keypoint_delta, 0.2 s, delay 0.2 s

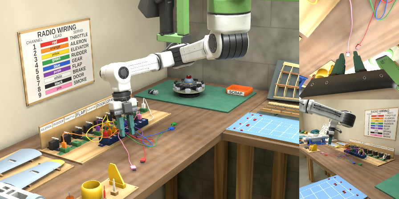R -107 640 1587, 10 98 -18, 88 0 47, 28. Base. Camera 756, -1 31 95, 100 3 0

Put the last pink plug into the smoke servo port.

R515538472492490476500491455
